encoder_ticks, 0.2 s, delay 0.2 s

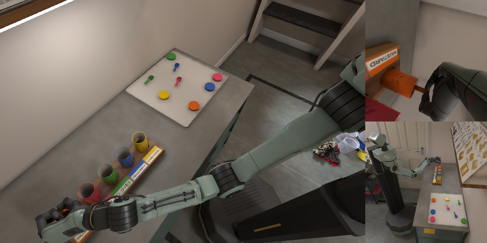R joints -93 42 70 -28 -43 -50, 141 848 159, 77 54 -36, -57 82 0, 2, tips 22 40 128, 24 69 131, 8 53 81, -13 50 72. Torso joints 534. Base. Camera -76 526 822, 52 -20 -83, -31 -95 4
985,2520,2844,1726,1563,1484,2,22,40,128,24,69,131,8,53,81,-13,50,72,534,0,0,2048

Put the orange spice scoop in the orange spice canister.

986,2511,2823,1711,1591,1504,0,23,42,128,25,66,129,8,53,81,-13,50,72,534,0,0,2048
